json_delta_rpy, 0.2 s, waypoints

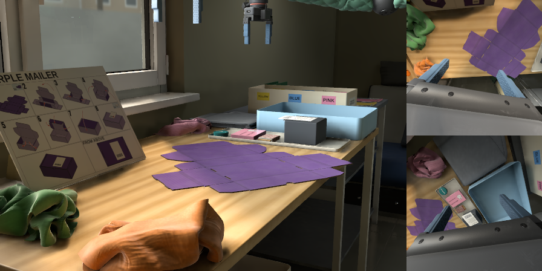R 886 54 335, 0 0 -100, 0 -100 0, 110. L 557 727 390, 0 0 -100, 1 -100 0, 110. Base. Camera -327 1478 338, 71 -67 -19, -69 -73 0

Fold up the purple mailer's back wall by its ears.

{"right": {"position": {"x": -0.3, "y": 0.2, "z": 0.3}, "rotation": {"roll": 0.1, "pitch": -0.1, "yaw": 0.0}}, "left": {"position": {"x": -0.3, "y": 0.0, "z": -0.2}, "rotation": {"roll": 0.0, "pitch": -0.1, "yaw": 0.0}}, "base": {"forward": -16.5, "left": 41.5, "turn_left": -1.4}}
